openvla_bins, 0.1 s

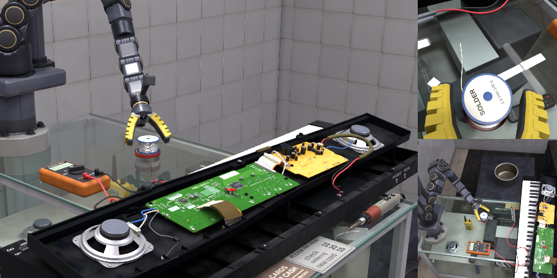R -143 -2 1635, 23 80 -56, -95 7 -30, 64. Camera 557, 2 -95 -31

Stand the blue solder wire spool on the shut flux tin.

128 128 128 128 128 128 182
